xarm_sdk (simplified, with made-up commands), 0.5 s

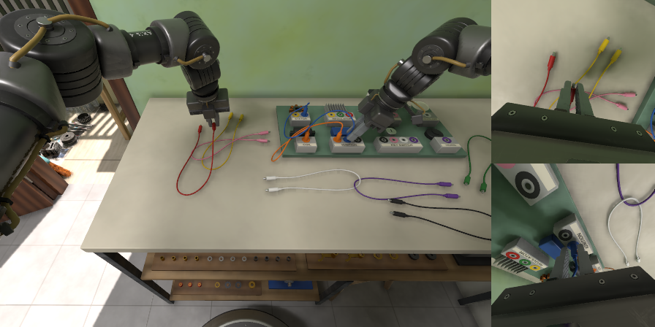R 630 -312 71, 8 33 -94, -97 26 1, 18. L 689 102 64, 25 -2 -97, 9 -99 5, 11. Base. Camera 128 0 535, 64 0 -77, 0 -100 0
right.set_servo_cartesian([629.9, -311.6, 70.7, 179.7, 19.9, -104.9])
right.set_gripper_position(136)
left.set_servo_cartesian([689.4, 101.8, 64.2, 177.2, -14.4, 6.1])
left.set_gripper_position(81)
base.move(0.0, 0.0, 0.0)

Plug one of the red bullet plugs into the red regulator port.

right.set_servo_cartesian([619.4, -324.6, 134.8, 179.8, 19.7, -106.7])
right.set_gripper_position(283)
left.set_servo_cartesian([659.3, 16.8, 128.5, 153.9, 7.4, 29.6])
left.set_gripper_position(0)
base.move(-0.1, 0.0, 0.0)
